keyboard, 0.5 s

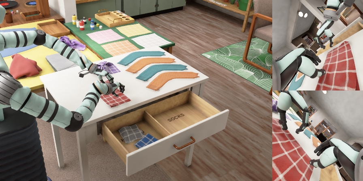R -79 947 1412, 32 89 33, 62 -46 64, 23, tips 13 21 105, 18 57 105, 4 57 105. L -149 946 1502, 43 89 -15, -84 46 29, 23, tips 13 -21 105, 18 -57 105, 3 -57 105. Base. Camera 1853, 1 55 84, 100 -2 0

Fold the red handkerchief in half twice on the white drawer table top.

R> d1 f20 s3 q1 L> d7 f23 s7 q10
